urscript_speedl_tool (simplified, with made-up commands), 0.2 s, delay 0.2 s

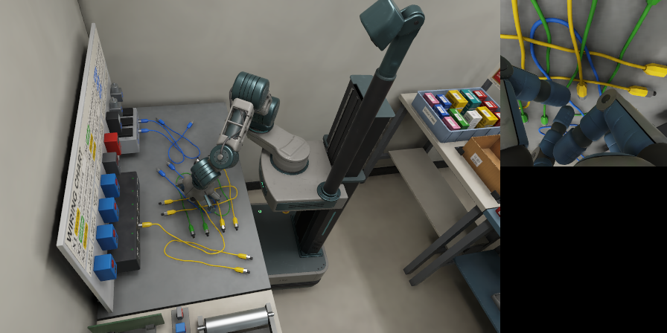R -107 1041 711, -20 92 33, -94 -27 19, 43, tips 0 -31 128, -24 0 98, 0 31 157, -31 0 157. Base. Camera 1916, 7 77 63, 100 -10 0

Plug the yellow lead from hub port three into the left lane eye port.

speedl(in_tool([-0.014, 0.008, 0.069, 0.05, 0.02, -0.02]), a=5)
rq_move(186)
set_thumb([0.000, 0.000, 0.000])
set_index([0.000, 0.000, 0.000])
set_middle([0.000, 0.000, 0.000])
set_ring([0.000, 0.000, 0.000])
set_base([0.000, 0.000, 0.00])
